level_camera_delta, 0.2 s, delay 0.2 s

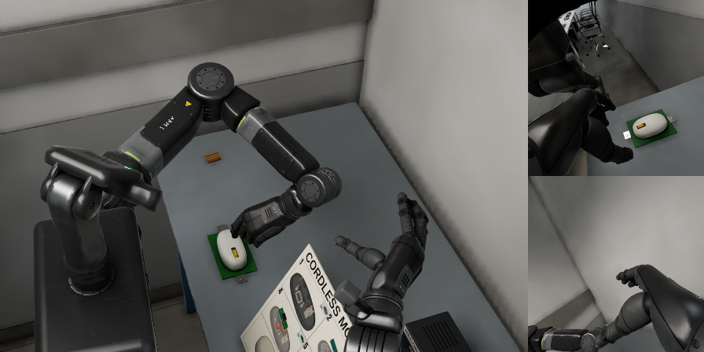R 167 792 673, -29 20 94, 84 -42 35, 96, tips 15 -12 123, 21 106 124, 4 106 125, -13 107 122, -28 104 102. L -23 1122 933, -13 93 34, 93 0 36, 51, tips 15 -2 125, 15 -92 125, 6 -43 74, -10 -41 66, -22 -39 60. Base. Camera 1300, 0 72 70, 100 0 0

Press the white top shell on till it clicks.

done
